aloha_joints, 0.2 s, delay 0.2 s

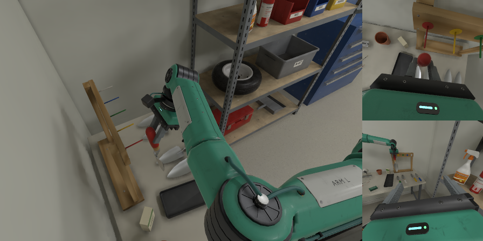R joints 9 46 45 133 -67 77 -31, 404 -350 494, 59 80 -11, 79 -54 29, 110. L joints 128 69 -128 101 -106 95 -71, 557 571 325, 7 49 -87, 99 -14 1, 29. Torso joints 683. Camera 186 746 845, 53 -40 -75, -61 -79 -1
[2.242, 1.210, -2.242, 1.764, -1.851, 1.659, -1.239, 0.26, 0.161, 0.803, 0.777, 2.315, -1.166, 1.341, -0.537, 1.00, 0.683]

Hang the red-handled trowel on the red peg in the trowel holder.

[2.227, 1.220, -2.246, 1.764, -1.864, 1.643, -1.239, 0.00, 0.161, 0.803, 0.778, 2.315, -1.166, 1.342, -0.537, 1.00, 0.683]
